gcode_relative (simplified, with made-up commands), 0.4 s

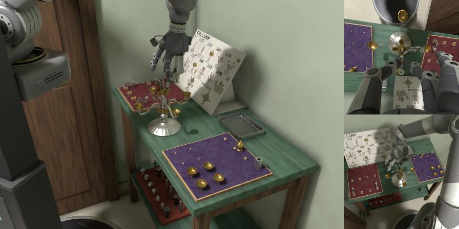R 468 -276 229, -7 12 -99, 57 82 6, 0, tips 0 -12 175, 30 96 176, 0 12 177, -30 94 177. Base. Camera -516 -772 712, 77 38 -51, 44 -90 -1

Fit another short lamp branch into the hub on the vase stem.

G91 G1 X0.8 Y-0.1 Z-3.3 A0.2 B-0.4 C1.0 S0.0
